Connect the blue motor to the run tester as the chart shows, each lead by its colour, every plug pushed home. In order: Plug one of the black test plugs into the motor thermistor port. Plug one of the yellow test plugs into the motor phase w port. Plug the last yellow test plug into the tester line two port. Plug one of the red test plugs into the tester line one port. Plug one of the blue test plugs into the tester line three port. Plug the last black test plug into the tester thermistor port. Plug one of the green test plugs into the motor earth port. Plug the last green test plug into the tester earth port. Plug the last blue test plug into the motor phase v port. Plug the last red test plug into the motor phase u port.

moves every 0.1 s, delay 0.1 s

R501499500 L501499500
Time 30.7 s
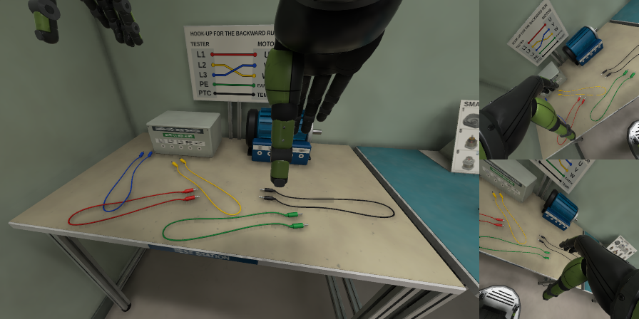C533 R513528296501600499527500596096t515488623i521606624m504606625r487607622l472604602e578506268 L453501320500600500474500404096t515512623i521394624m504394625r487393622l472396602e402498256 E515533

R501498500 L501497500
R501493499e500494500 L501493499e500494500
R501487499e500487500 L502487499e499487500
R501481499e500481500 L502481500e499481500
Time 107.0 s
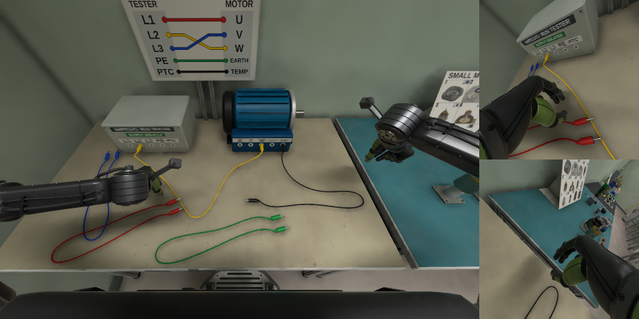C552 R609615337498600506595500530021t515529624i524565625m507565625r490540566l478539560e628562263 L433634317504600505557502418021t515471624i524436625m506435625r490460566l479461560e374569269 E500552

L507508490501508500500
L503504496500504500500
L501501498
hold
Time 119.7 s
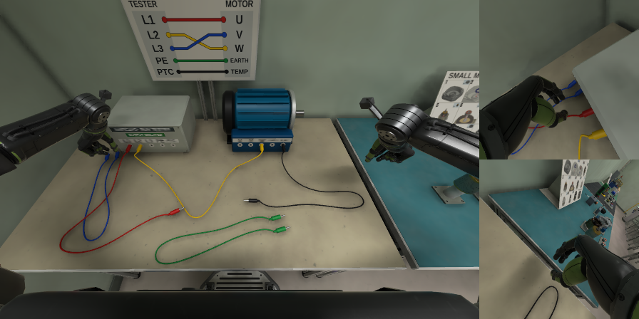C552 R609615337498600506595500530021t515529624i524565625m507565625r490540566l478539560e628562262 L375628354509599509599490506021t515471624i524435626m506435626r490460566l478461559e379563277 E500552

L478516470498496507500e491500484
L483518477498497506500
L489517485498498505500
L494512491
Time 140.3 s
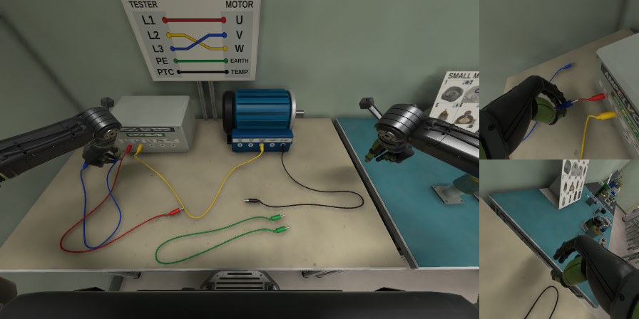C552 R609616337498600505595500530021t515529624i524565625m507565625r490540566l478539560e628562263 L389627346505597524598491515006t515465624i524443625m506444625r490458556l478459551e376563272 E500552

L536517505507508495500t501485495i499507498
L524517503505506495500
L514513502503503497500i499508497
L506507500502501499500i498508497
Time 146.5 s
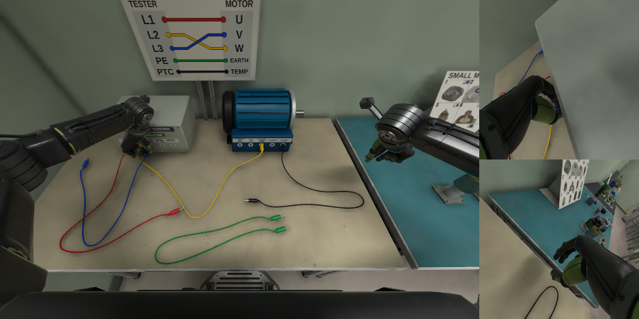C552 R609615337498600506595500530021t515529624i524565625m507565625r490540566l478539560e628562262 L406637361517598506598483511005t514466625i524445626m507445627r490458560l479460554e392568292 E500552

Lr500500501l500500501
hold
hold
L500499499
L501498497
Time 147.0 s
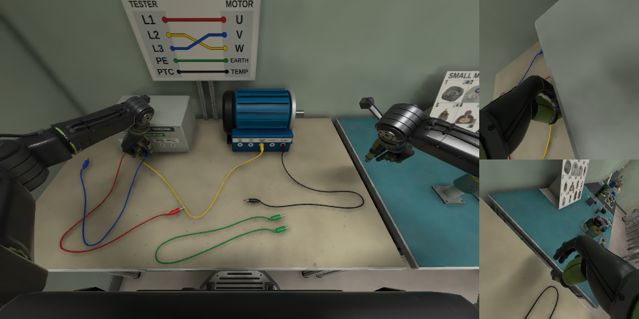C552 R609615337498600506595500530021t515529624i524565625m507565625r490540566l478539560e628562263 L406637362517598506598483511005t514466625i524446626m507445627r490458561l478460555e393568293 E500552

L501497497
L502496498r500501500
hold
L501498501t501494498i500502499m499503498r500500498l500500498
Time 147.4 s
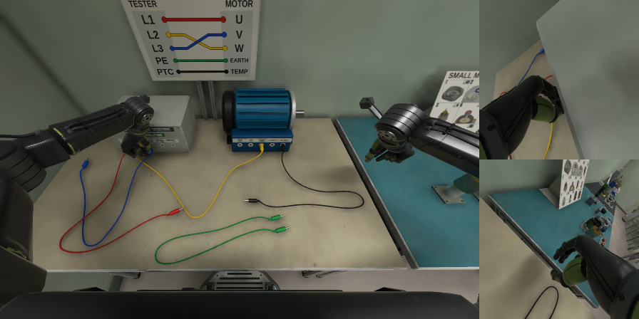C552 R609615337498600505595500530021t515529624i524565625m507565625r490540566l478539560e628562262 L406636361517598506598482511000t515459623i523449625m506449625r490458561l478460555e392568292 E500552

L500499502
L500499503t501493498i499503499m500504498r500499497
Lt501492497r500499497l501499498
Lt501491497i499504499m500505498
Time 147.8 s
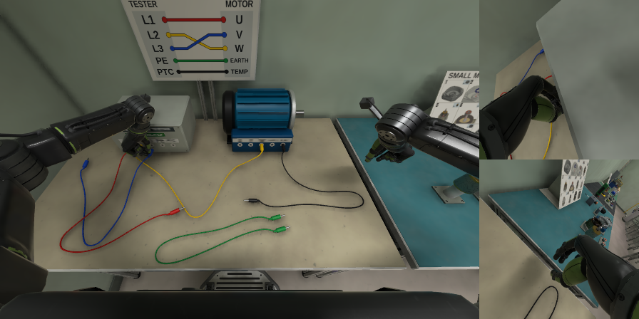C552 R609615337498600506595500530021t515529624i524565625m507565625r490540566l478539560e628562263 L407636361517598506598483511000t515458623i523449624m506449624r490458559l478460553e393568293 E500552

Lt501490496i499505498m499506497r500499498
Lt501489496i499506498l500499499
hold
L500500500t501497499i500498500m500499499r500501502l500501501
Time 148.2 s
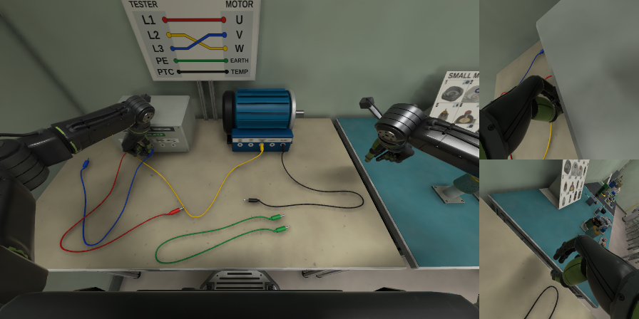C552 R609615337498600506595500530021t515529624i524565625m507565625r490540566l478539560e628562263 L407636362517598506598483511000t515457623i523449625m505450625r490457557l479459552e393568293 E500552

L500501497t501513501i502487501m501485501r500501504l500501503
L499501495t500524502i502477502m501478502r500501505l501502508
L499501492500501501500t500524501i500484500m501482500r500501504
L498500485500504504500i499487500m500487500
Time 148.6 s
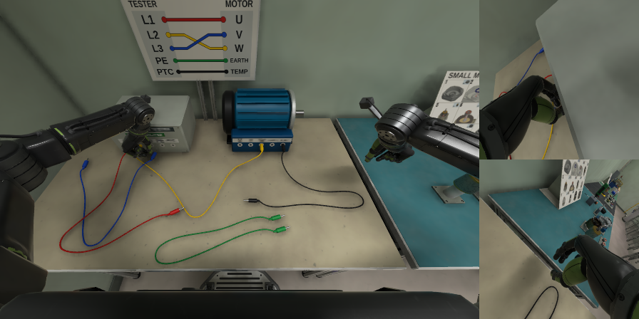C552 R609616337498600505595500530021t515529624i524565625m507565625r490540566l478539560e628562262 L407637361517598506598482511013t515466624i525438626m506438625r490458560l479460555e392568292 E500552

L497499477500507508500t500506500r500500502l500500502
L496500466501508511500r500500502e485495486
L496502460501509512500
L497503466500508509500r500500502l500501500
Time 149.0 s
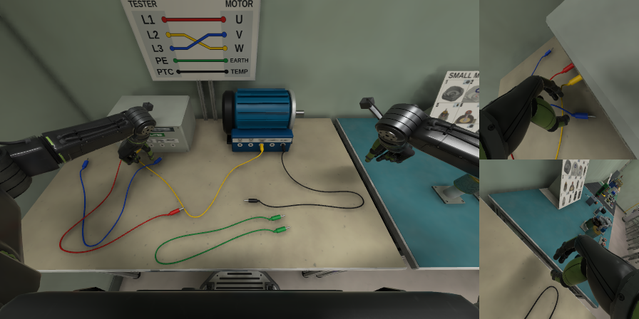C552 R609615337498600506595500530021t515529624i524565625m507565625r490540566l478539560e628562262 L405637351507600506600493502041t515482624i524426626m506425625r490459563l479460560e387567287 E500552

L498503476500505506500
L499501487500503503500r500500502
L499499496500501501500r500501501
hold
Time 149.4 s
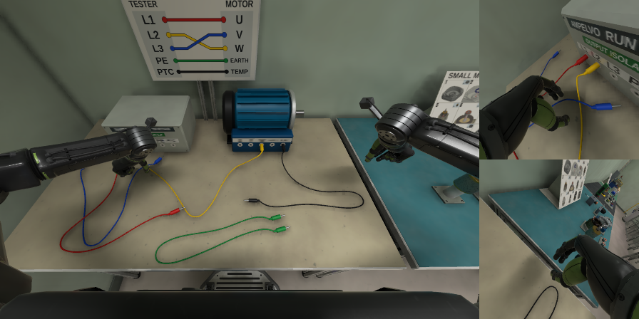C552 R609615337498600506595500530021t515529624i524565625m507565625r490540566l478539560e628562263 L404638341497600507600503493041t515482625i524425626m506425625r490459565l479461560e382567282 E500552

hold
L500499499
hold
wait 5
L504499507500507500500t500489500i500506500m500510500
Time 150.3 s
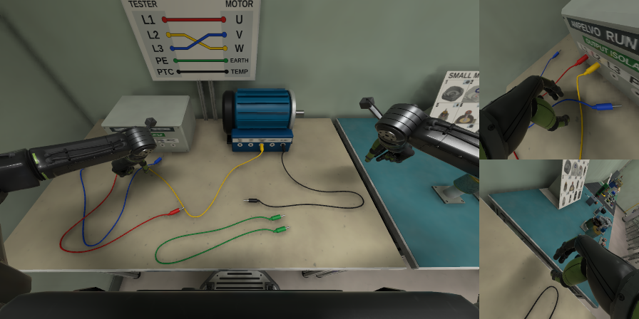C552 R609615337498600505595500530021t515529624i524565625m507565625r490540566l478539560e628562262 L404638340497600506600504493041t515482625i524425626m506425625r490460566l479461560e382567282 E500552

L508499517500514500500
L511499523500519501500t500495500i500507500m500505500
L513499525500520500500t500500499i500502500m500501500
L511499522501518500500t500495499i500505499m500503499r500500499
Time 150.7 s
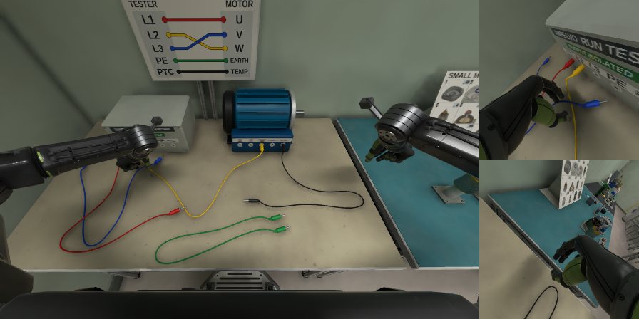C552 R609615337498600506595500530021t515529624i524565625m507565625r490540566l478539560e628562263 L407638347498600506597504475025t515473625i524431626m506434625r490460566l479461560e384567284 E500552

L508499517501515500500t500497500i500503500m500503500r499500500
L506499510500510500500t500494499i499505499m500503499r500500499l500499499e503497504
L503499505500505500500t500502500i499500500m501500500r500500501l500499500e503497504
Lt500501500i500499500m500499500
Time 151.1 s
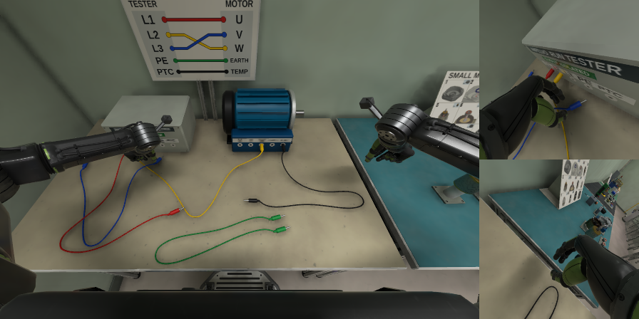C552 R609615337498600506595500530021t515529624i524565625m507565625r490540566l478539560e628562262 L411639355499600506589504454019t515470624i524436625m506436625r490460565l478461559e385567285 E500552

Li501499501m500499501
Li501500500
hold
hold
L501506504501501500500
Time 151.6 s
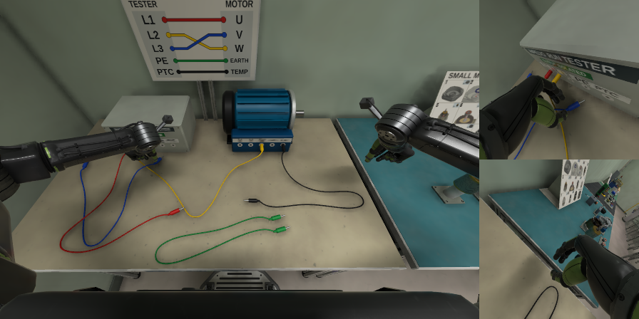C552 R609616337498600505595500530021t515529624i524565625m507565625r490540566l478539560e628562262 L412639356499600507588504453021t515471624i524436625m506435626r490460566l478460559e385566286 E500552

L502514508
L502516505500501500500
L501513501
L500509499
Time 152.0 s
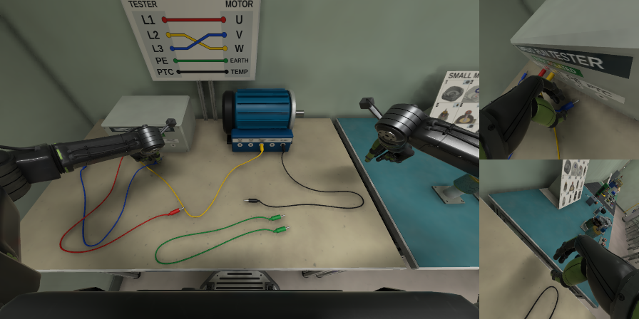C552 R609616337498600505595500530021t515529624i524565625m507565625r490540566l478539560e628562262 L412644358500600507588504452021t515471624i524436625m506435626r490460566l478460559e387569287 E500552

L500507499
L500505499
L500503499
hold
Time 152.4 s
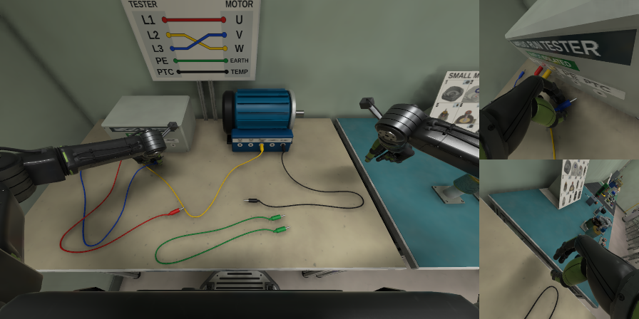C552 R609616337498600506595500530021t515529624i524565625m507565625r490540566l478539560e628562262 L412647358499600507588504452021t515471624i524436625m506435626r490460566l478460559e388571288 E500552

hold
Lt500496500i500504500m500506499
L500500498
Li500505500
Lt500496500i500505500m500505500
